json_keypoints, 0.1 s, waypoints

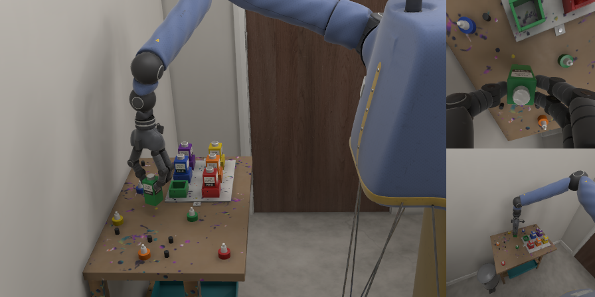R 783 -36 129, 2 7 -100, -91 41 1, 36, tips 0 -29 175, 15 29 177, -15 29 177. Base. Camera 412 1325 946, 9 -88 -46, -100 -7 -6
{"arm": {"points": [781.1, -43.5, 249.1, 808.6, -47.2, 129.1, 758.0, -24.1, 129.7], "thumb": [0.0, -29.0, 174.9], "index": [15.2, 29.3, 176.9], "middle": [-15.2, 29.2, 177.2]}, "base": [0.0, 0.0, 0.000]}

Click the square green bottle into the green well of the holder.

{"arm": {"points": [769.7, -68.8, 249.4, 789.5, -67.2, 129.3, 750.6, -54.3, 130.1], "thumb": [0.0, 3.2, 161.2], "index": [15.2, 3.3, 168.0], "middle": [-15.2, 3.2, 168.2]}}
